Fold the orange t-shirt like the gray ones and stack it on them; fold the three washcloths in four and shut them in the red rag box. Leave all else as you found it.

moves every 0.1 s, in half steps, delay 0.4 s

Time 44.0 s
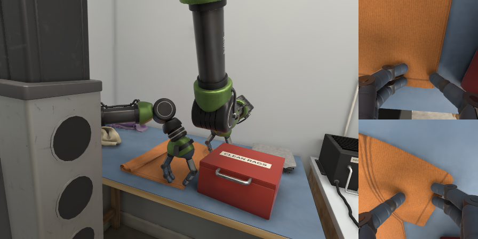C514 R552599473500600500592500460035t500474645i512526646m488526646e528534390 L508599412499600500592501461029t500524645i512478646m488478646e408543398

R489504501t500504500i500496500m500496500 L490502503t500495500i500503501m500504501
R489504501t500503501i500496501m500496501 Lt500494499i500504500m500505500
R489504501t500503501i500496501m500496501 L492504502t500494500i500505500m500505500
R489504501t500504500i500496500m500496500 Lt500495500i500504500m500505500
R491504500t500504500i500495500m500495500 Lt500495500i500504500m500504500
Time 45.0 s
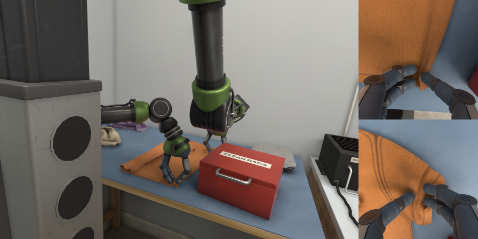C514 R549599474500600500592500460011t500486645i512515647m488514646e527534390 L505599413500600500592500461004t500511646i512490646m488490647e406543397

Rt500504500i500495500m500496500 Lt500499499i500506499m500506499
Rt500504500i500495500m500496500 Li500507499m500502499
Rt500503500i500495500m500495500 Lt500495498i500503499m500504498
Rt500500499i500494500m500495500 Lt500486494i500508496m500510496
Rt500500499i500493499m500494499 Lt500477488i500515492m500517492
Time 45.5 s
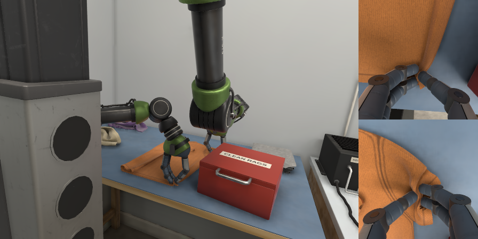C514 R548599474500600500592500460001t500491645i512509647m488509646e527534390 L505599414500600500592500461000t500508647i512493648m488493648e406543397

Ri500499499m500494499 Lt500472484i500520489m500522489
Ri500498499m500496499
Rt500511495i500491496m500492496 Lt500473484m500521489
Rt500520490i500483492m500486492
Rt500526485i500479489m500481489
R497498499t500525486 L497500499
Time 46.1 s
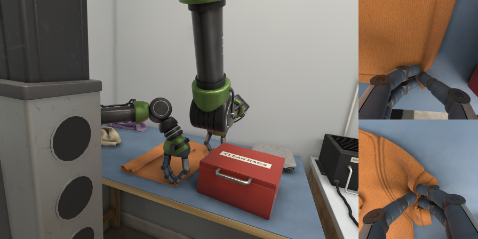C514 R549599474500600500592500460000t500489646i512506647m488505647e527534390 L505599413500600500592500461000t500507646i512495647m488495647e406543397

R495486498m500482490 L497496499
R491474500 L496490500
R487460504 L494484501
R482454504 L492480502
R477452507 L491478500
R473456509 L490478503
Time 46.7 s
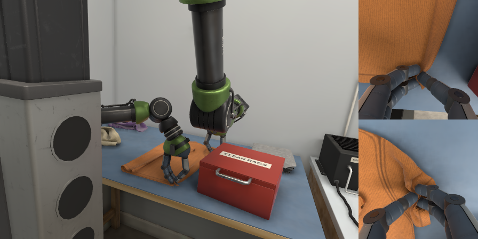C514 R548598475500600500592500460000t500491645i512504646m488504646e526535390 L505599414499600500592500461000t500507646i512495647m488495647e406543397

R469458510 L488478503
R469464513 L487482504
R470470512 L488484503
R476478510 L490488503
hold
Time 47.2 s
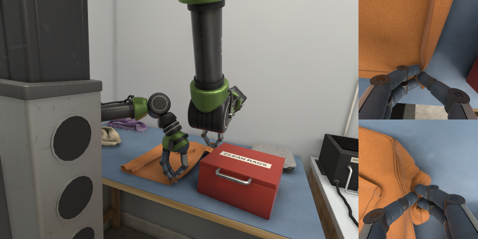C514 R544589476500600500592500460000t500491645i512504646m488504646e525535390 L503595414499600500592500461000t500506646i512495647m488495647e404543397

hold
hold
R499498498
hold
hold
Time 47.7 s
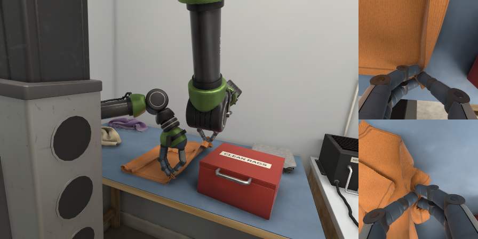C514 R540585478500600500592500460000t500491645i512504646m488504646e524535391 L502593415499600500592500461000t500506646i512495647m488495647e403543397

hold
hold
L497500499
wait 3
R490492503 L494498501
R482484504 L490496503
R473478509 L487494504
R468478511 L484492503
R462478514 L482492504
R461480517 L480494505
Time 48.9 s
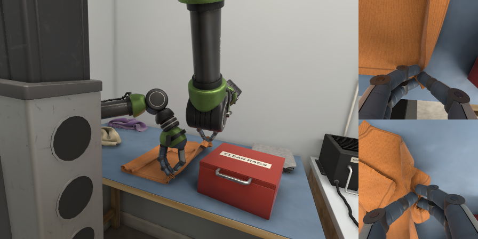C514 R539584479500600500592500460000t500491645i512504646m488504646e523535391 L501592415500600500592500461000t500506646i512495647m488495647e403543396

R457484517 L479496508
R455490517 L478500509
R453498518 L476502510
R451506519 L475504508
R451516519 L475506508
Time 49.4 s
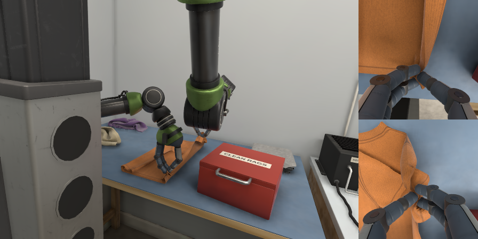C514 R532580482500600500592500460000t500491645i512504646m488504646e521534393 L498591417500600500592500461000t500506646i512495647m488495647e400543395

R453524518 L475508508
R457528517 L478510509
R460532515 L479512508
R466534512 L481512507
R469536510 L482512504
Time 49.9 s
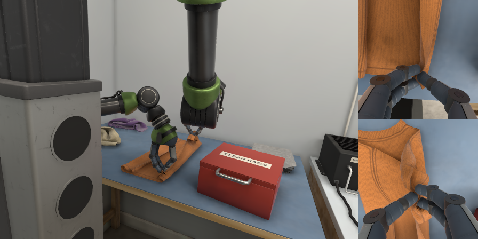C514 R523582486500600500592500460000t500491645i512504646m488504646e519534395 L493592419500600500592500461000t500506646i512495647m488495647e397542394

R475536508 L482514504
R479534508 L484514503
R483532506 L487514504
R487530504 L490510503
R492520502 L494508501
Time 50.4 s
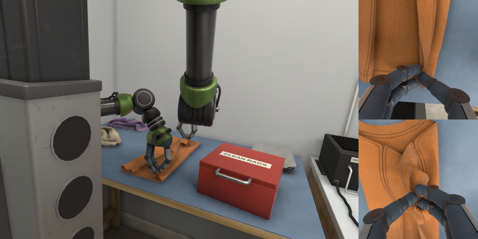C514 R516589488500600500592500460000t500491645i512504646m488504646e517533396 L489595420500600500592500461000t500506646i512495647m488495647e394542392

L496504500
hold
hold
hold
hold
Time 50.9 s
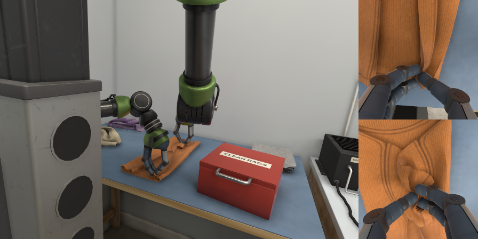C514 R513595490500600500592500460000t500491645i512504646m488504646e516533397 L487597421499600500592500461000t500506646i512495647m488495647e393542391

Rt500520489i500484491m500486492 Lt500478487i500516492m500517491
Rt500505496i500500497m500500497 Lt500495495i500501497m500501497
Rt500487500i500518500m500518500 Lt500515500i500484500m500483500
Rt500480501i500523500m500523501 Lt500522500i500480500m500481500
Rt500477502i500524501m500523501 Lt500525501i500477501m500476500
Rt500488501i500513501m500513501 Lt500513500i500487500m500487500
Ri500505500m500505500 Li500494500
Li500499500m500499500
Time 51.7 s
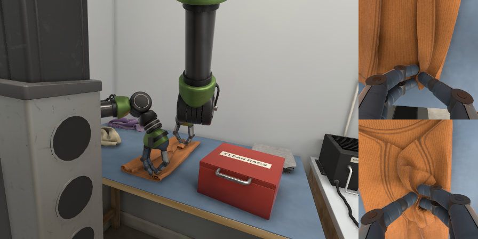C514 R513595490500600500592500460017t500482644i512516646m488516646e516533397 L487597421499600500592500461015t500517645i512484646m488484646e393542391

Rt500501500 Lt500499500
hold
Lt500498500i500502500m500502500
Lt500500501i500501500m500500501
R499492498 L499488498i500500501
R499480498 L496468500i500499500m500499500
R499468498501500502500 L490450503500496500500
R499458498502500504500 L483440506500488500500
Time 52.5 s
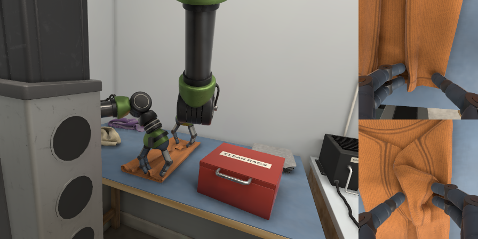C514 R513595490500600500592500460040t500471645i512528646m488529646e516533397 L487597421499600500592500461039t500529645i512473646m488472646e393542391

R501454497506500513500 L469438513500478500500
R503454496510500524500 L454440520500470500500t500500499
R505458496514500533500 L437444526500466500500
R505462496516500537500 L424452535501464502500
R507468497516500537500 L416462538501466502500
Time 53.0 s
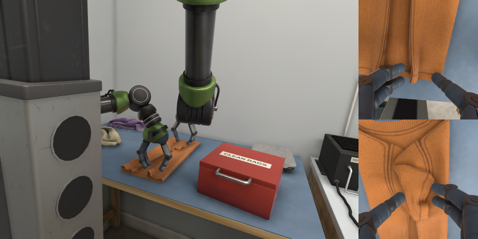C514 R513590489499600501592501460040t500471645i512528646m488529646e516533397 L486590422500600500593500464040t500529646i512472646m488472647e392541390

R505474497514500533500 L416476538501470502500
R505482496510500526500 L433486531501478502500
Rm500499500 L458492518501486502500
L479496508
hold
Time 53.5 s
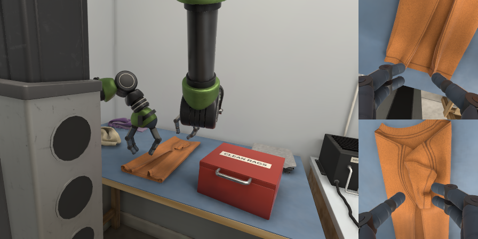C514 R514582489477597510589525462040t500471645i512528646m488529646e520534393 L472580429500600499599500486040t500529645i512472646m488472647e385539381

R500498500
hold
hold
hold
R506508495
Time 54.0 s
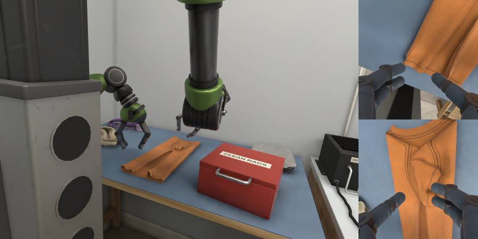C514 R514581489468594513586534463040t500471645i512528646m488528646e521534393 L465579432499600500600501494040t500529645i512472646m488472647e384538377

R514520493
R520534490
R522542491
R517548494
R509548496
R501546497
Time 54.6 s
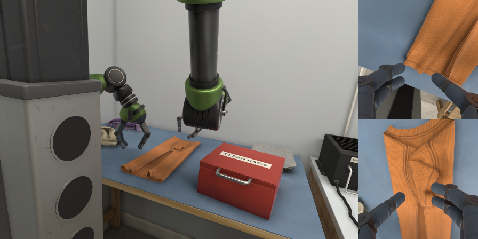C514 R516583489468594513586534463040t500471645i512528646m488528646e522534393 L465579432499600500600501494040t500529645i512472646m488472647e384538377

R494540501
R487528504
R478514506
R473506509
R469500510
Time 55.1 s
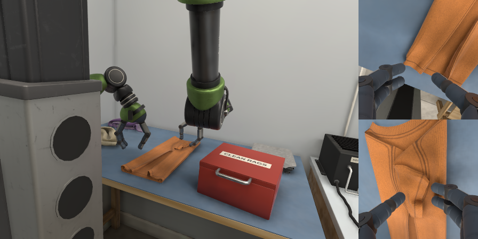C514 R518593488468594513586535463040t500471645i512528646m488528646e523534393 L465579432499600500600501494040t500529645i512472646m488472647e384538377

R466500512
R462498514
R458498514
R456498515
R454498516
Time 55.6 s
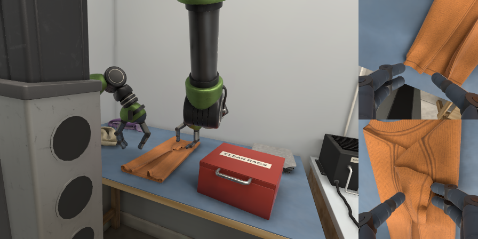C514 R512595490468594513586534463040t500471645i512528646m488528646e521533395 L465579432499600500600501494040t500529645i512472646m488472647e384538377

R452498516
R449498518
R449498518
R447498519
R446498517
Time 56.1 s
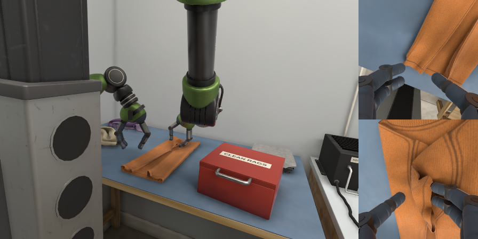C514 R504595494468594513586534462040t500471645i512528646m488528646e518533397 L465579432499600500600501494040t500529645i512472646m488472647e384538377

R444498518
R444494518
R446488517
R453482514
R468476507
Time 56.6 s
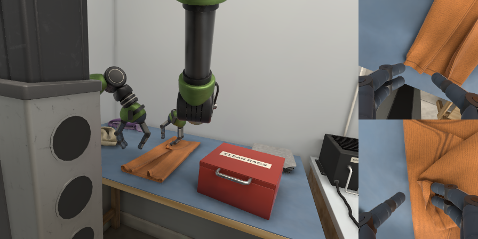C514 R493595498468594513586534463040t500471645i512528646m488528646e515532400 L465579432499600500600501494040t500529645i512472646m488472647e384538377

R483470502
R494466496
R501462493
R505458491
R509456491
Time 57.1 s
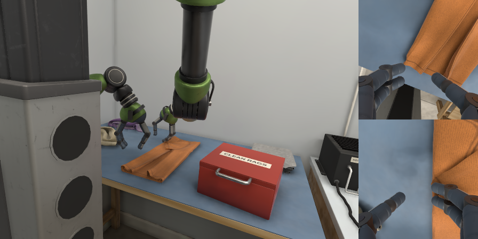C514 R485591501468594513586534462040t500471645i512528646m488528646e512531401 L465579432499600500600501494040t500529645i512472646m488472647e384538377

R512454492
R514454491
R515456490
R515460490
R512470492
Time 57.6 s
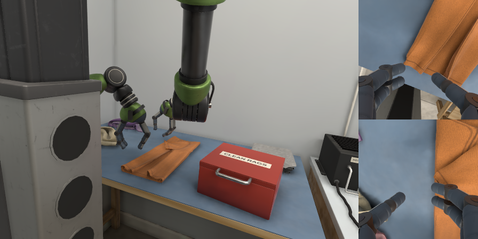C514 R486583499468594513586534463040t500471645i512528646m488528646e512532399 L465579432499600500600501494040t500529645i512472646m488472647e384538377

hold
hold
hold
hold
R513496480498502496500t500501500 Lm500501500
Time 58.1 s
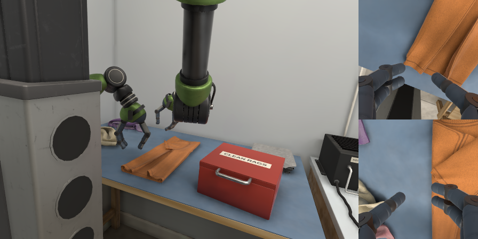C514 R488576498468594513586534462040t500471645i512528646m488528646e513533398 L465579432499600500600501494040t500529645i512472646m488472647e384538377

R525496464497504493500t500507498i500495499m500495499 Lt500493499i500505499m500506499
R538494446496506491500t500503500i500497500m500497500 Lt500497500i500503500m500503500
R543492437495508489500t500505499i500496499m500496499 Lt500494499i500505499m500505499
R546494426492510488500t500512497i500490498m500490498 Lt500486496i500511497m500511497
R546494420491510486500t500501500i500499500m500499500 Lt500498500i500502500m500502500
R545496414490512485500t500506499i500495500m500495500 Lt500493498i500506499m500506499
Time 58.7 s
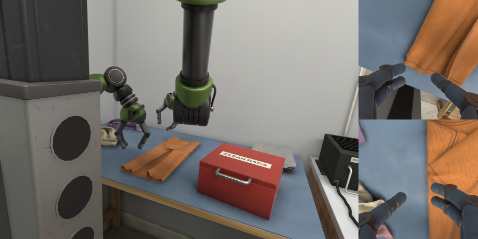C514 R492576494471595513586531461033t500475644i512526646m488525646e514534394 L465579432499600500600501494034t500526645i512475646m488475646e384538377

R540496409490512485500t500493503i500504502m500504502 Lt500508503i500495502m500495502
R534496406490512485500t500495502 Lt500506502
R526496403489512483500m500504501
R518498400489512483500
R507500396490512485500t500499500
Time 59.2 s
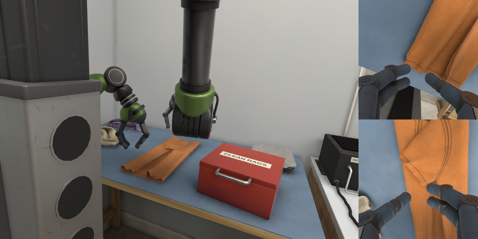C514 R501575478481598509586521453023t500481644i512521646m488520646e513539381 L465579432499600500600501494020t500518643i512481645m488481645e384538377

R497502393492510488500
R490506387493510490500 L499500498
R483510382494508492500 L495508498500502500500
R476514378497508493500 L488516499500504500500
R474518382497508493500 L481526498500508500500
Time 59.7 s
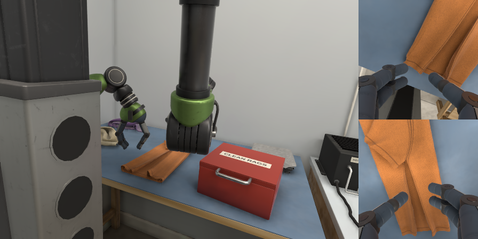C514 R504575458492600504583509445031t500475646i512524647m488524647e511543364 L465579432499600500600501494031t500525645i512476646m488477647e384538377

R472522387497508493500 L478532500502508499500
R471524399497506493500 L478538500502510499500
R472530409497506495500 L482544500500510500500
R470542421 L487548500500508500500
R473554431 L493548499500506500500
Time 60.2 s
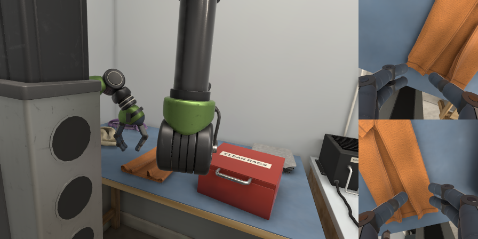C514 R500578435497600502580503440032t500475646i512524647m488524647e508542340 L463582432499600500600501491031t500525645i512476646m488477647e383537375

R479564448 L497546499
R486568467 L499544498
R491566482 L500540500
R497562493 L500536500
R498546496 L500528500
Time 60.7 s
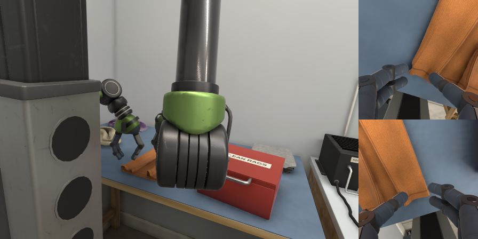C514 R495587420500600501578501438032t500475646i512524647m488524647e510537322 L460591432499600500599501486031t500525645i512476646m488477647e383536373

R499530498 L500520500
R500518500 L500514500
R500512500 L500510500
hold
hold
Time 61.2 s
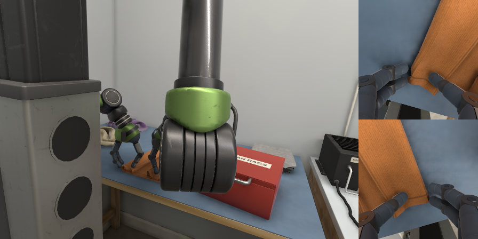C514 R494598417500600500578500438032t500475646i512524647m488524647e510536320 L460598432499600500599501486031t500525645i512476646m488477647e383536373

Rt500499500
hold
Lt500501501
Lt500502501
Rt500503501i500495500m500495500 Lt500497501i500504500m500504500
R500504500m500494500 L499504498t500496500m500505500
R498504501t500504501i500494500 L502504499t500495500i500505500m500505500
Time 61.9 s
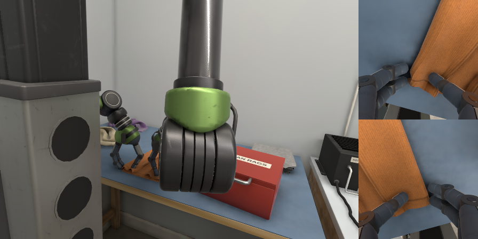C514 R494599417499600501578501438031t500476645i512524647m488524647e510536320 L461599432500600500599500486031t500524645i512476646m488477647e383536373

R496504500497500499500t500505500i500494500m500494500 L503504496t500495500i500505500m500505500
R496504500t500505500i500494500m500494500 L504504498t500495500i500505500m500505500
Rt500506500i500494500m500494500 L503504496t500495500i500505500m500505500
Rt500505500i500494500m500494500 Lt500495500i500505500m500505500
Rt500505500i500494500m500494500 L499504498t500495500i500505500m500505500
Rt500500499i500494500m500494500 Lt500495500i500505500m500505500
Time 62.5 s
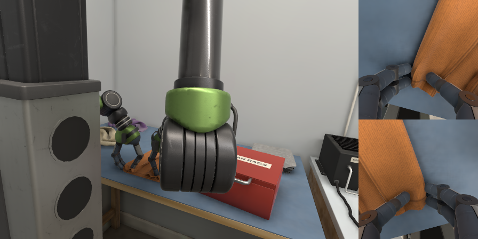C514 R493599418499600501578501438019t500480646i512516647m488516647e511536321 L461599432500600500599500486019t500519646i512483646m488483647e383536373

Rt500499500i500494500m500494500 Lt500500499i500505500m500506500
Ri500494499m500494499 Lt500501500i500505500m500506500
Ri500493499m500493499 Li500505500m500506500
Ri500494499m500494499 Li500505500m500506500
Rt500504499i500496499m500497499 Li500506500m500507499
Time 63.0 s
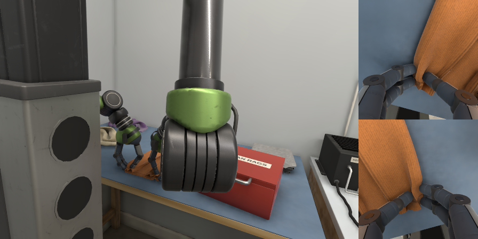C514 R493599418499600501578501438009t500482645i512508647m488508647e511536321 L462599432500600500599500486008t500515646i512489647m488489647e383536374

R501502497t500514495i500490495m500490495 L497502499i500506500
R503494501t500523489i500484491m500484491 L499492503i500504499m500503499
R504482505t500524488i500482490m500482490 L501482506t500490496i500508496m500509496
R505466511 L503468510t500480491i500514492m500516492
R507456514 L504458513t500475487i500518490m500520489
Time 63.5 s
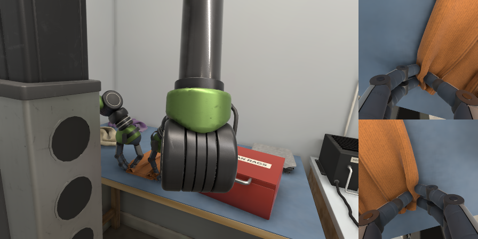C514 R493599418499600500578501438001t500484645i512502646m488502646e511536321 L462599432500600500599500486003t500516645i512495648m488496647e383536374

R509450518 L506452517i500517490
R510448522 L509448522
R512448525 L510446526
R511448528 L511446528
R511450528 L511450528
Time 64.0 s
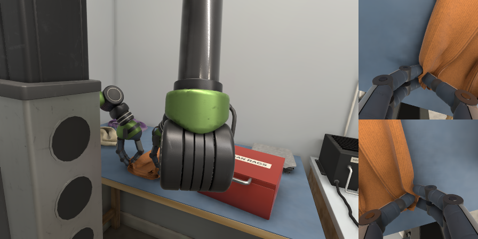C514 R494593420500600500578500438000t500487644i512500645m488501645e510537323 L462593434499600500599501486000t500513644i512499646m488499646e385537375

R511454528 L512454530
R512460525 L510462526
R511466523 L511466523
R507478514 L507478514
hold
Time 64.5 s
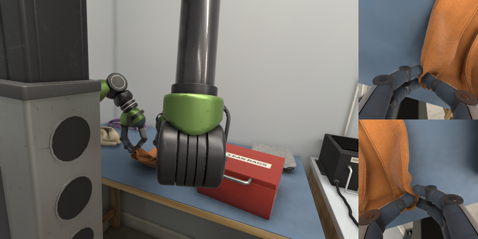C514 R496583425500600500578500438000t500487644i512500645m488501645e509539329 L464583439499600500599501486000t500513644i512499645m488499646e390539378

hold
hold
hold
hold
hold
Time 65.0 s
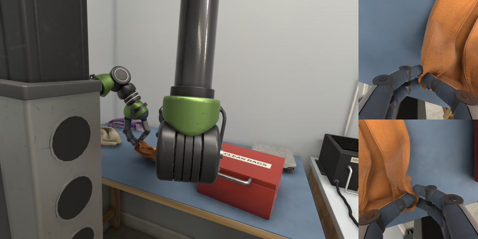C514 R498579428500600500578500438000t500487644i512500645m488501645e508540333 L466579442499600500599501486000t500513644i512499645m488499646e393540381

R503490507 L502490508
R510480515 L503480516
R513470523 L508470525
R515468526 L508468530
R517466530 L509466533
R520464532 L510464535
R521462534 L512464539
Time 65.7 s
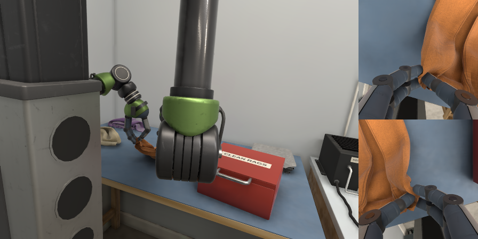C514 R499576430500600500578500438000t500487644i512500645m488501645e508541336 L466576445499600500599501486000t500513644i512499645m488499646e395541383

R520462537 L513462540
R522464540 L516464546
R524466544 L516464548
R525466548 L518466551
R526468549 L521468552
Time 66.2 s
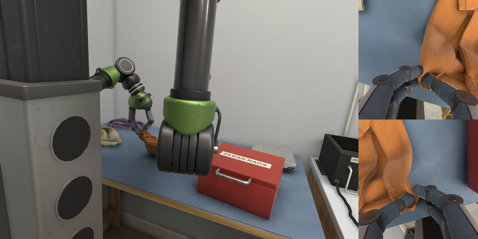C514 R503569437499600500578500438000t500487644i512500645m488501645e508542345 L469569452499600500599501486000t500513644i512499645m488499646e402542390

R528468553 L523470556
R528470558 L526470558
R531472563 L528470562
R531474565 L530472566
R532476567 L531478567
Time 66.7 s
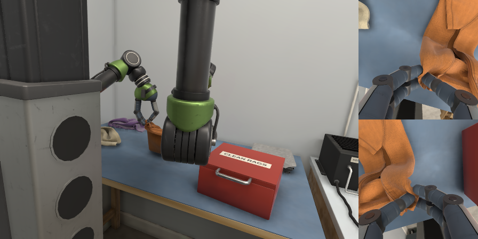C514 R508563447499600500578500438000t500487644i512500645m488501645e510543358 L473563463499600500599501486000t500513644i512499645m488499646e410543401

R532482567 L531484567
R532490567 L531492567
R532500567 L531500567
R531512567502500499500 L531510567
R531520569 L531520567
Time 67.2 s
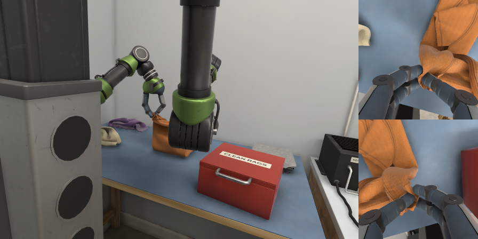C514 R514558460500600500578500438000t500487644i512500645m488501645e513541374 L479558476499600500599501486000t500513644i512499645m488499646e419541414

R531528567 L531530567
R532534567 L530536566
R531540563 L531538563
R527542560 L529540559
R525542557 L527542556
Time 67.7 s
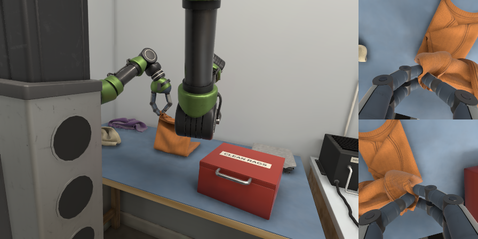C514 R521561474500600500578500438000t500487644i512500645m488501645e516538386 L485561490499600499599501486000t500513644i512499645m488499646e425537425

R524540553 L524542553
R523542547 L522542549
R522542545 L520542546
R520544541 L520542541
R517544540 L519544540
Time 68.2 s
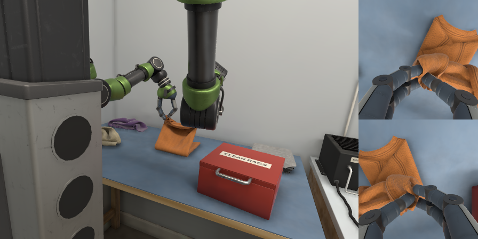C514 R527569487500600500578500438000t500487644i512500645m488501645e519534394 L491569502499600499599501486000t500513644i512499645m488499646e430533433

R516544537 L517544536
R515544535 L515544535
R516544532 L513544531
R514544529 L512544530
R512542525 L512542525
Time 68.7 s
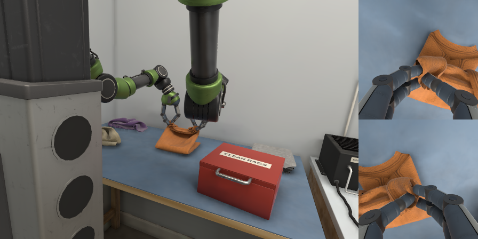C514 R531578496500600500578500438000t500487644i512500645m488501645e522530401 L495578511499600499599501486000t500513644i512499645m488499646e433529440

R510540522 L511540523
R510538520 L510538522
R509534518 L509534518
R506522513 L505524511
R503512505
